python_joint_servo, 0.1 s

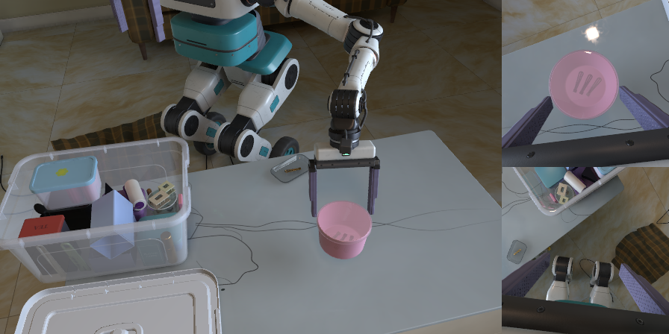R joints 120 9 -85 88 -60 100 -97, 372 19 470, 0 0 -100, 0 -100 0, 128. L joints 17 76 -15 75 69 -72 23, 449 663 182, 26 18 -95, 54 -84 -1, 123. Torso joints 54. Camera 1122 888 945, -61 -44 -67, -54 84 -6
right.servo_j([2.094, 0.159, -1.479, 1.527, -1.054, 1.750, -1.700])
right.gripper.move(0.128)
left.servo_j([0.297, 1.325, -0.258, 1.307, 1.202, -1.264, 0.401])
left.gripper.move(0.123)
torso.move(0.054)

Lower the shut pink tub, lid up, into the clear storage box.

right.servo_j([2.094, 0.160, -1.478, 1.529, -1.055, 1.749, -1.700])
left.servo_j([0.367, 1.330, -0.257, 1.392, 1.233, -1.349, 0.313])
left.gripper.move(0.113)
